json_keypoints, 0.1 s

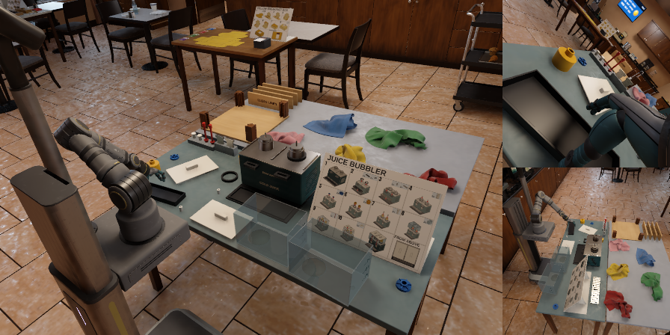R 344 317 52, 0 -1 -100, 99 16 0, 81, tips 12 -10 103, 18 89 104, 3 90 105. Base. Camera -408 -886 1005, 64 54 -55, 61 -79 -7
{"arm": {"points": [344.0, 317.6, 172.0, 294.2, 308.6, 52.1, 393.5, 325.1, 51.9], "thumb": [12.4, -10.4, 103.0], "index": [17.7, 89.3, 104.1], "middle": [3.3, 89.8, 105.3]}, "base": [0.0, 0.0, 0.000]}

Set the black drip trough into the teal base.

{"arm": {"points": [344.4, 318.8, 161.6, 294.8, 310.3, 41.6, 393.9, 327.2, 41.6], "thumb": [12.4, -10.6, 103.0], "index": [17.6, 88.7, 104.2], "middle": [3.3, 90.1, 105.2]}}
